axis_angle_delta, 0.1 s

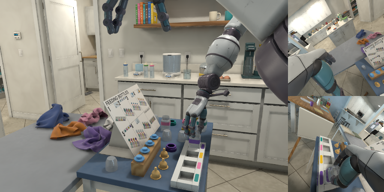R 585 -217 102, 1 1 -100, 55 84 1, 35, tips 22 29 153, 30 84 155, 6 84 155. L 715 213 568, 0 0 -100, -100 0 0, 119, tips 22 14 152, 30 -130 154, 6 -130 154. Base. Camera 529 785 535, 29 -93 -25, -96 -29 -2

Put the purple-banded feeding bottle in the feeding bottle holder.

right position: 0.0 0.0 -0.5; gripper: 2.1; thumb: 0.2 1.7 -0.4; index: -0.1 -1.1 -0.3; middle: 0.0 -0.6 -0.2
left position: 0.0 0.0 0.0
base: 0.0 0.0 0.0
